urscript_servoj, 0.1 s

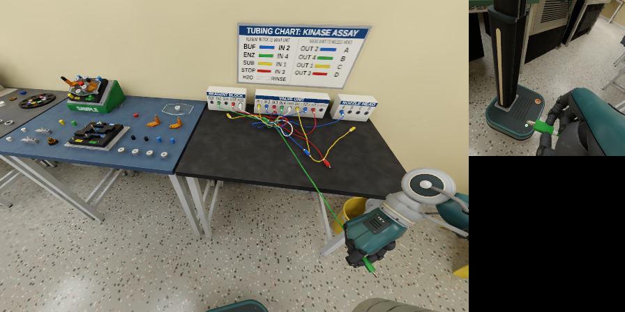R joints 103 117 -112 128 -65 94 108, 168 -342 54, -31 -6 -95, 0 100 -7, 1, tips 18 35 106, 19 57 106, 6 45 63, -10 43 56, -22 42 51. Torso joints 660. Base. Head -12 46. Camera 130 -21 532, 68 -14 -72, -20 -98 0
servoj([1.7937, 2.0480, -1.9475, 2.2265, -1.1337, 1.6366, 1.8877])
rq_move(253)
set_thumb([0.018, 0.035, 0.106])
set_index([0.019, 0.057, 0.106])
set_middle([0.006, 0.045, 0.063])
set_ring([-0.010, 0.043, 0.056])
set_little([-0.022, 0.042, 0.051])
set_torso([0.660])
set_base([0.000, 0.000, 0.0000])
set_head([-0.2021, 0.8043])

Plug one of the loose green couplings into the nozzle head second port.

servoj([1.7859, 2.0694, -1.9424, 2.2392, -1.1382, 1.6416, 1.8804])
rq_move(255)
set_thumb([0.022, 0.056, 0.093])
set_index([0.022, 0.040, 0.094])
set_ring([-0.010, 0.044, 0.055])
set_little([-0.022, 0.041, 0.051])
set_base([0.000, 0.000, -0.0007])
